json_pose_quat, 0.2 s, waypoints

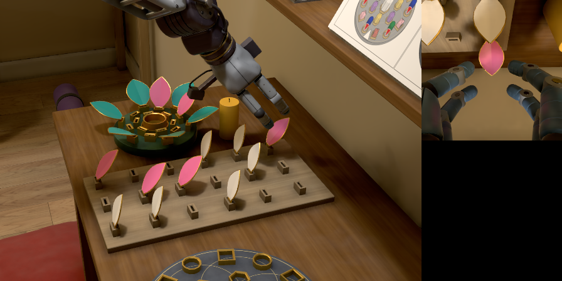R 527 -695 107, 0 -60 -80, 100 0 0, 42, tips 18 -29 146, 18 29 147, -18 29 147, -18 -29 146. Base. Camera -420 -248 678, 80 -29 -52, -34 -94 0
{"arm": {"position": [0.527, -0.695, 0.107], "rotation": [0.223, 0.670, 0.672, -0.222], "gripper": 0.042, "thumb": [0.018, -0.029, 0.146], "index": [0.018, 0.029, 0.147], "middle": [-0.018, 0.029, 0.147], "ring": [-0.018, -0.029, 0.146]}, "base": [0.000, 0.000, 0.000]}

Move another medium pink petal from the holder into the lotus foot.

{"arm": {"position": [0.527, -0.697, 0.105], "rotation": [0.221, 0.671, 0.672, -0.221], "thumb": [0.019, -0.029, 0.146]}}
